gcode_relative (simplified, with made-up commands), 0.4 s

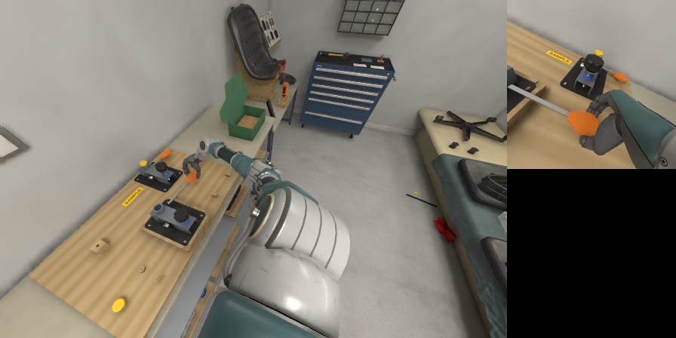R 575 -475 75, 1 25 -97, 100 -5 0, 40, tips 15 16 124, 24 72 126, 6 70 125, -10 43 56, -22 42 51. Base. Head -68 49. Camera 82 -79 750, 24 -61 -75, -93 -37 0

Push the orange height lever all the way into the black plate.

G91 G1 X3.1 Y-3.0 Z0.8 A-0.2 B0.0 C2.6 S24.8
